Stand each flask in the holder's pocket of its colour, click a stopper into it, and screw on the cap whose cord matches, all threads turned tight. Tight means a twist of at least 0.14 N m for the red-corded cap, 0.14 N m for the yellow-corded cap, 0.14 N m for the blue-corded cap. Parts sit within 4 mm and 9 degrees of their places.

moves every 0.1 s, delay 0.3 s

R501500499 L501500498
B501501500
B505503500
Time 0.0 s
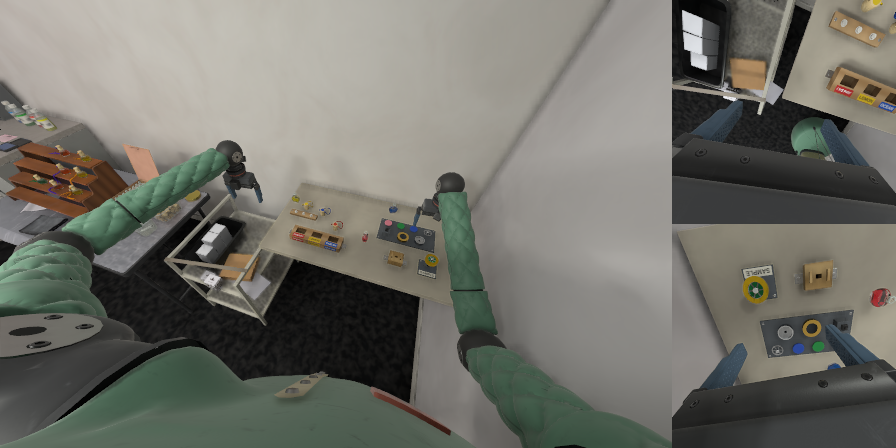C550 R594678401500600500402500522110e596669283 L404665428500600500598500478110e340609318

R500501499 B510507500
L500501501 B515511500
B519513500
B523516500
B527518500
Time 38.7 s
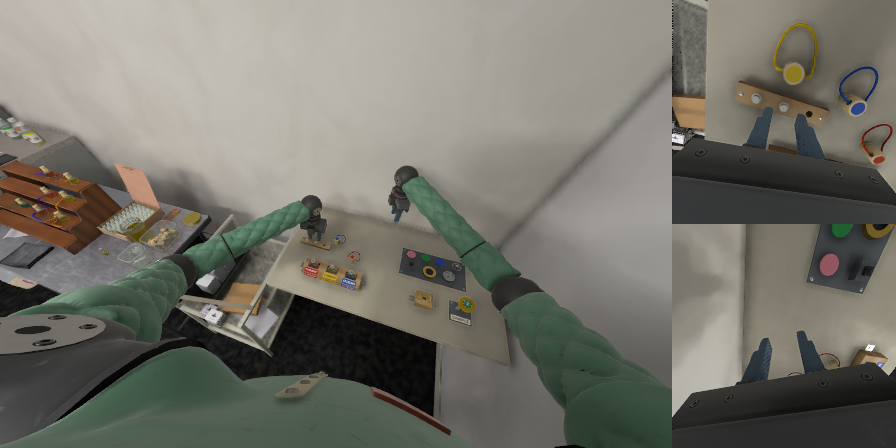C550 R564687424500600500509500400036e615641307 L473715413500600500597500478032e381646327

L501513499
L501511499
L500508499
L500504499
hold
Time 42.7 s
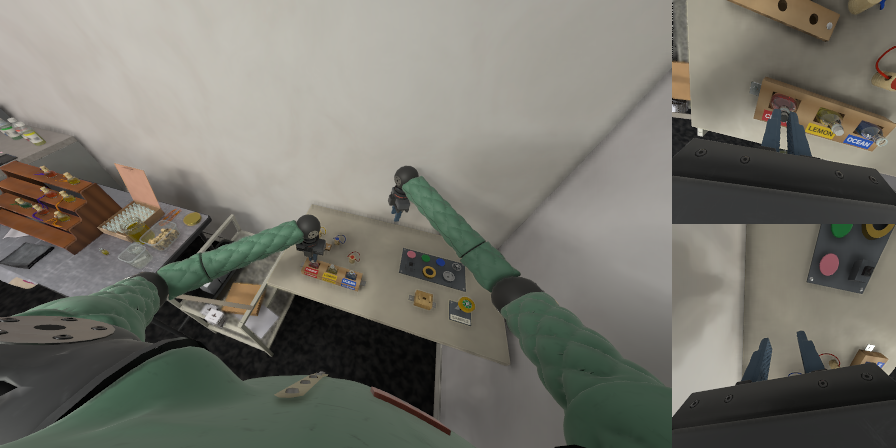C550 R564687424500600500509500400036e615641308 L474709380500600500597500478010e367647313

L500517498
hold
hold
L500511498
L500505498
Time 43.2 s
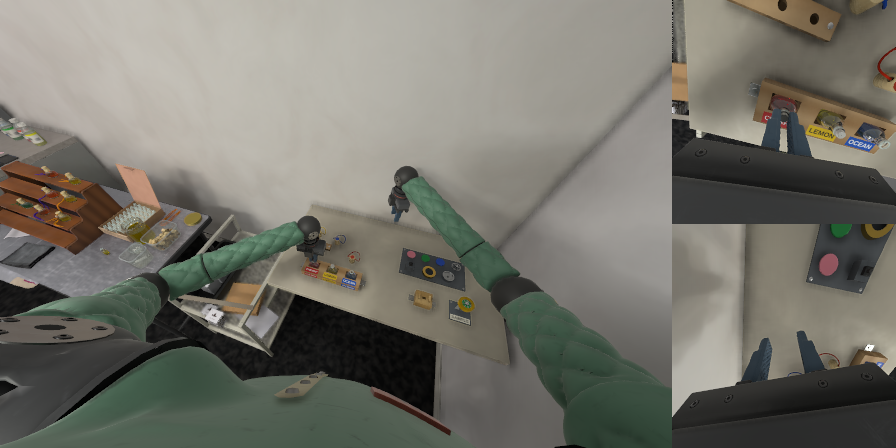C550 R564687425500600500509500400036e615641309 L474710382500600501597500478010e368647314

L500503498
L500501498500500500518
hold
hold
hold
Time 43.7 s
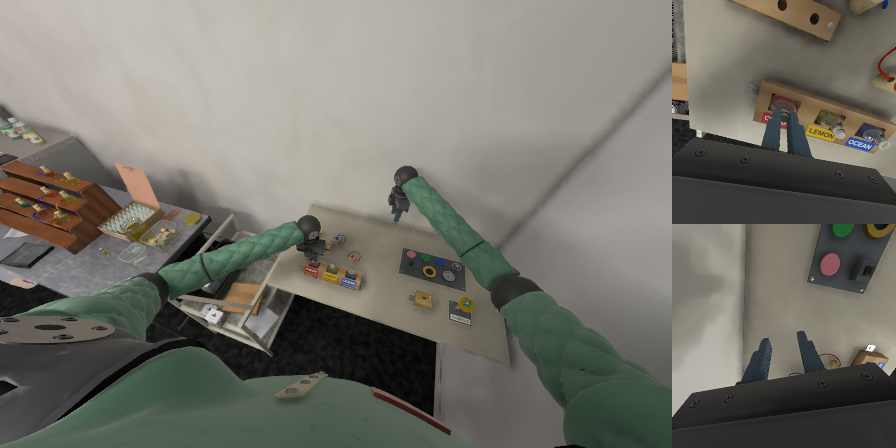C550 R564687424500600500509500400036e615641308 L474709381500600500597500478010e367647313

hold
hold
L501494499e502496508
L500489501500500500504e502495509
L497491511
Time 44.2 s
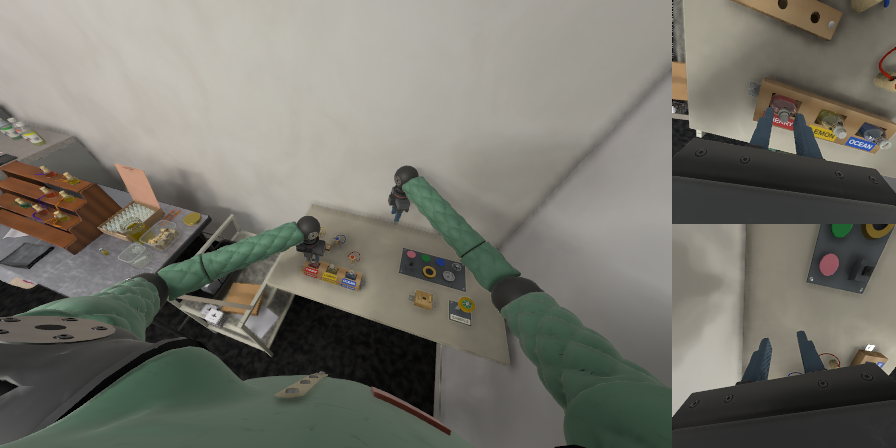C550 R564687424500600500509500400036e615641308 L473710380500600500597500478028e367647312

L494497523
L490504537
L487510545
L485514550501500501500
L486514549
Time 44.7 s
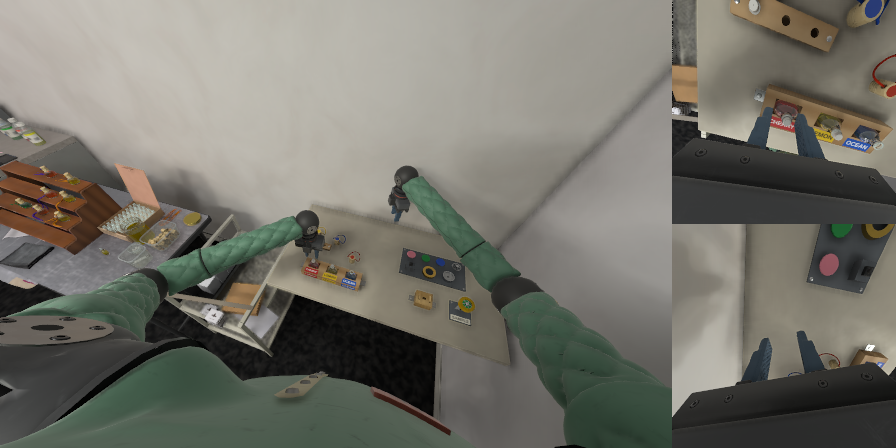C550 R564687424500600500509500400036e615641308 L472706386500600500597500478032e367645315

L489512540
L491509530
L495506518
L498503508
L499502503
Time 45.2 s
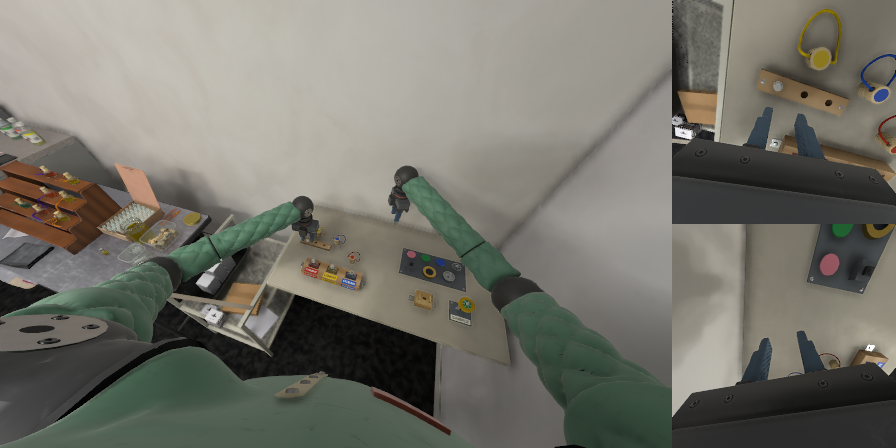C550 R564687424500600500509500400036e615641307 L464713411500600500597500478032e374643323

hold
hold
hold
hold
L501503499
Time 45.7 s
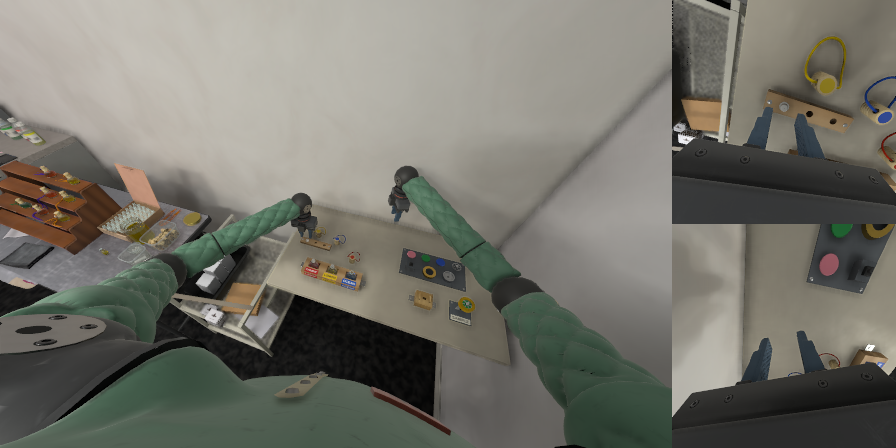C550 R564687424500600500509500400036e616641307 L462715417500600500597500478032e376643325

L500507499
L500510499
L500512500
L501513500
L501511499
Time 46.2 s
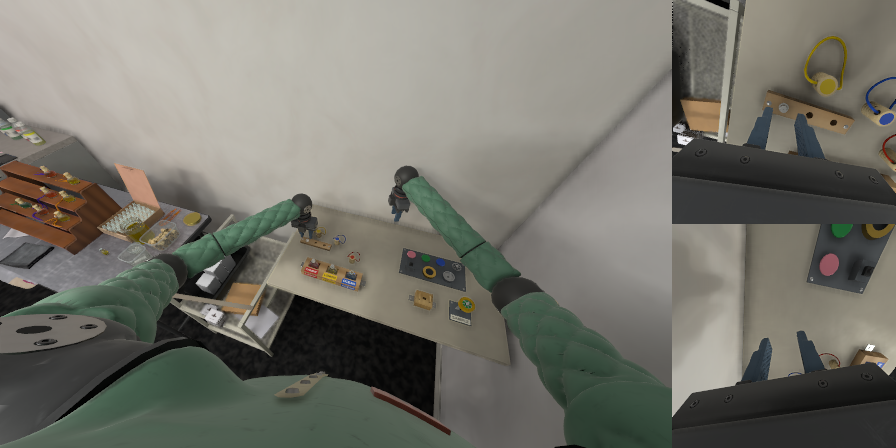C550 R564687424500600500509500400036e615641307 L462717417500600500597500477032e376643325

L501507498
L500504499
hold
hold
L501500499500500500468
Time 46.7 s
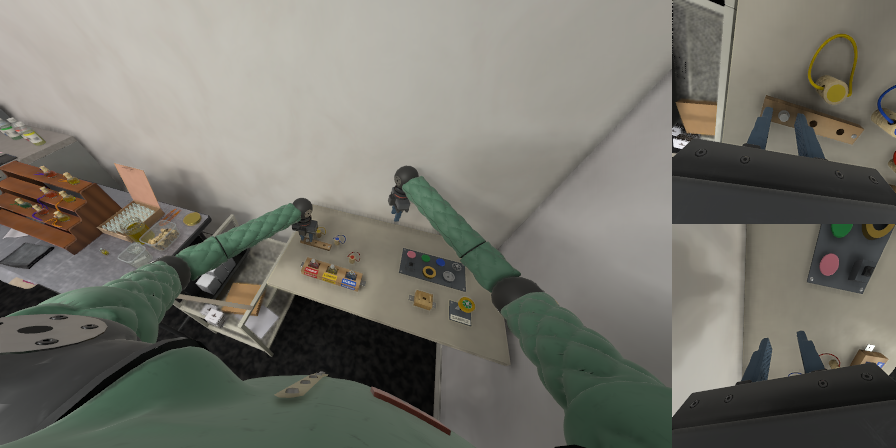C550 R564687424500600500509500400036e615641307 L462722417499600500597501478032e378645325

hold
hold
hold
hold
hold
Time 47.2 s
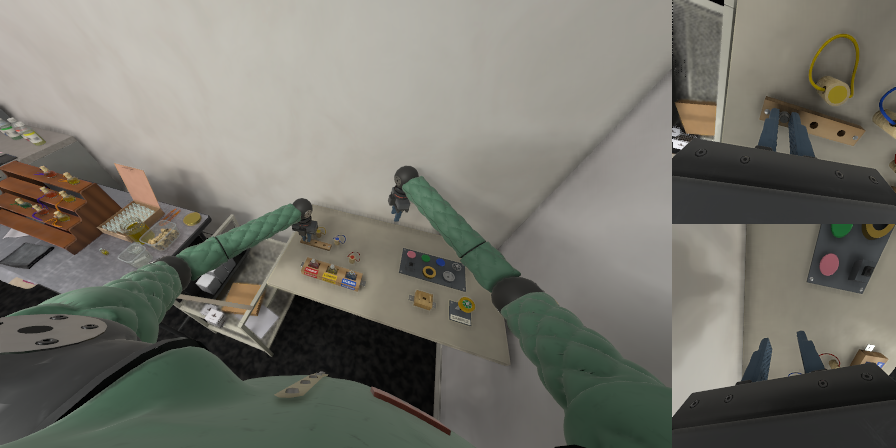C550 R564687424500600500509500400036e615641307 L462723417500600500597500478011e378645325

L501492498
L502484497e500494507
L509475491
L519470482
L530474471
L540481462
